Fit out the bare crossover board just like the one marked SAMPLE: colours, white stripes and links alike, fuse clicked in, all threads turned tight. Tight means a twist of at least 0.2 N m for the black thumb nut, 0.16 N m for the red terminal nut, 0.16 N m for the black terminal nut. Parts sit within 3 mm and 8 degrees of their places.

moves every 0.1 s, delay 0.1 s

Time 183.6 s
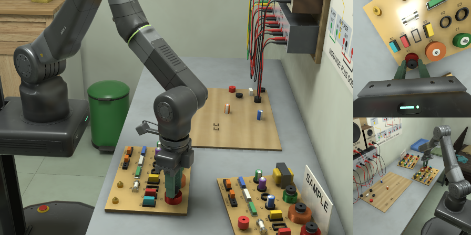C527 R498675488500600500540500592031e457553542

R499499501500473500500
R499499500500458500500
R499500500500447500500
R499500501500442499500
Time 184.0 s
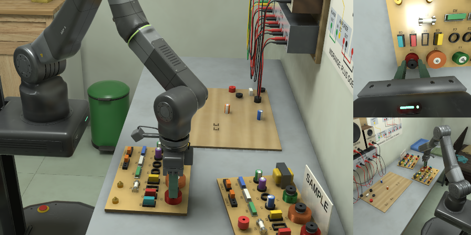C527 R498675488499600500483500599031e457553542

R499499501500440499500
R499498501500440500500
R500499501500440500500
R500499501500440500500
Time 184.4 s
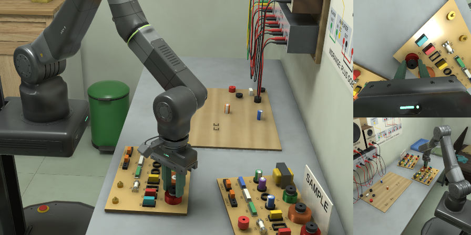C527 R498675488500600500413500549031e457553542

R499499501500440500500
R499499501500440500500
R499499501500441500500
R499499501500441500500
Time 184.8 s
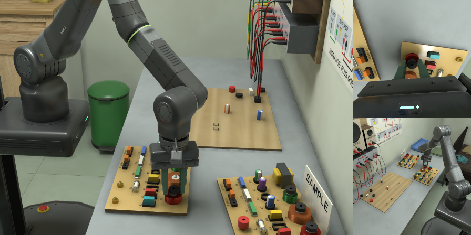C527 R498675488500600500407500464031e457553542

R499499501500440500500
R500499501500440500500
R500499501500440500500
R499499501500440500500
